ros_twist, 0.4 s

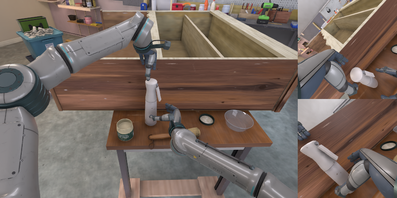R 656 223 119, 31 91 -28, 95 -32 -1, 91, tips 15 -6 122, 21 100 120, 4 101 123, -13 101 119, -28 99 100. L 682 284 292, -1 0 -100, -98 -21 1, 74, tips 15 -3 122, 21 -92 122, 4 -92 123, -12 -93 119, -28 -92 103. Camera 130 37 615, 72 33 -61, 42 -91 0

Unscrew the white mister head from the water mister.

right_twist: {linear: {x: 0.002, y: 0.008, z: -0.004}, angular: {x: 0.00, y: 0.00, z: 0.00}}
right_gripper: {position: 0.091}
right_thumb: {thumb_x: 0.000, thumb_y: 0.000, thumb_z: 0.000}
right_index: {index_x: 0.000, index_y: 0.000, index_z: 0.000}
right_middle: {middle_x: 0.000, middle_y: 0.000, middle_z: 0.000}
right_ring: {ring_x: 0.000, ring_y: 0.000, ring_z: 0.000}
right_little: {little_x: 0.000, little_y: 0.000, little_z: 0.000}
left_twist: {linear: {x: 0.004, y: 0.001, z: 0.001}, angular: {x: 0.00, y: 0.00, z: 0.00}}
left_gripper: {position: 0.074}
left_thumb: {thumb_x: 0.000, thumb_y: 0.000, thumb_z: 0.000}
left_index: {index_x: 0.000, index_y: 0.000, index_z: 0.000}
left_middle: {middle_x: 0.000, middle_y: 0.000, middle_z: 0.000}
left_ring: {ring_x: 0.000, ring_y: 0.000, ring_z: 0.000}
left_little: {little_x: 0.000, little_y: 0.000, little_z: 0.000}
